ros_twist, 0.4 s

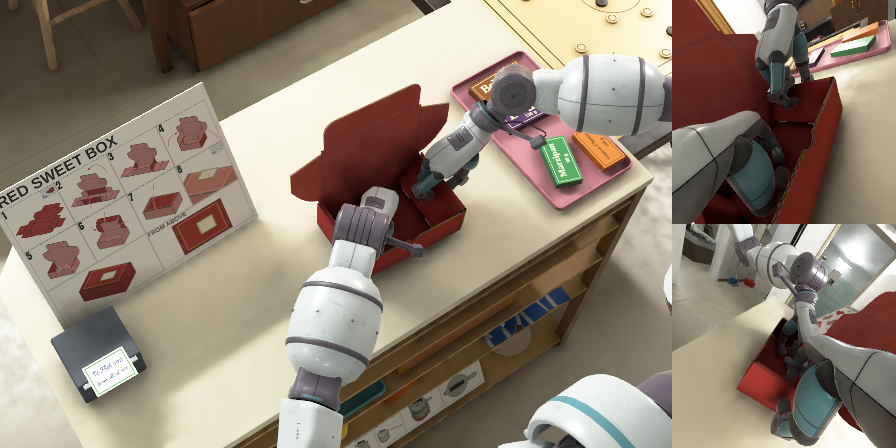R 695 -67 44, 3 17 -98, 5 98 17, 15, tips 25 35 133, 25 84 135, 9 55 82. L 693 68 5, 2 -3 -100, -72 69 -4, 0, tips 26 -43 129, 28 -73 130, 9 -54 88. Base. Camera -32 662 1627, 42 -29 -86, -55 -84 1

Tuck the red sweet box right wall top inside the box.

right_twist: {linear: {x: 0.001, y: 0.002, z: 0.010}, angular: {x: 0.17, y: -0.02, z: 0.01}}
right_gripper: {position: 0.011}
right_thumb: {thumb_x: 0.001, thumb_y: 0.003, thumb_z: 0.000}
right_index: {index_x: 0.000, index_y: -0.004, index_z: -0.001}
right_middle: {middle_x: 0.000, middle_y: 0.000, middle_z: 0.000}
left_twist: {linear: {x: 0.001, y: -0.061, z: 0.001}, angular: {x: -0.42, y: 0.21, z: 0.50}}
left_gripper: {position: 0.015}
left_thumb: {thumb_x: -0.003, thumb_y: 0.032, thumb_z: 0.012}
left_index: {index_x: -0.005, index_y: -0.033, index_z: 0.014}
left_middle: {middle_x: 0.000, middle_y: 0.000, middle_z: 0.015}
cmd_vel: {linear: {x: 0.000, y: 0.000}, angular: {z: 0.000}}
